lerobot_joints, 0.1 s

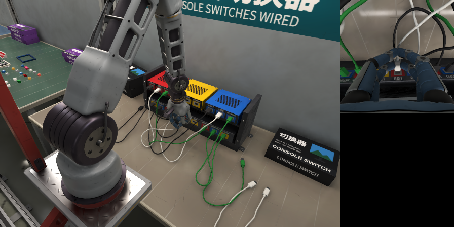R joints -1 35 131 33 3 -122, 713 11 868, 21 3 -98, 0 100 3, 0, tips 18 -3 146, 18 5 145, -18 13 145, -18 -12 145. Torso joints 464. Base. Camera 66 -386 1481, 66 46 -59, 58 -81 2
{"j1.pos": -0.5, "j2.pos": 34.9, "j3.pos": 130.9, "j4.pos": 33.2, "j5.pos": 2.7, "j6.pos": -122.2, "grip.pos": 0, "thumb_x.pos": 18.3, "thumb_y.pos": -3.4, "thumb_z.pos": 146.1, "index_x.pos": 18.4, "index_y.pos": 5.0, "index_z.pos": 145.4, "middle_x.pos": -18.4, "middle_y.pos": 13.5, "middle_z.pos": 145.1, "ring_x.pos": -18.4, "ring_y.pos": -12.1, "ring_z.pos": 144.6, "t1.pos": 463.8, "forward.pos": 0.0, "left.pos": 0.0, "turn_left.pos": 0.0}

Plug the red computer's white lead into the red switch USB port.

{"j1.pos": -0.5, "j2.pos": 35.1, "j3.pos": 130.0, "j4.pos": 26.5, "j5.pos": 4.3, "j6.pos": -116.0, "grip.pos": 0, "thumb_x.pos": 18.4, "thumb_y.pos": 35.9, "thumb_z.pos": 113.5, "index_x.pos": 18.4, "index_y.pos": -44.4, "index_z.pos": 97.2, "middle_x.pos": -18.4, "middle_y.pos": -36.0, "middle_z.pos": 102.6, "ring_x.pos": -18.4, "ring_y.pos": 36.6, "ring_z.pos": 103.2, "t1.pos": 463.8, "forward.pos": 0.0, "left.pos": 0.0, "turn_left.pos": 0.0}
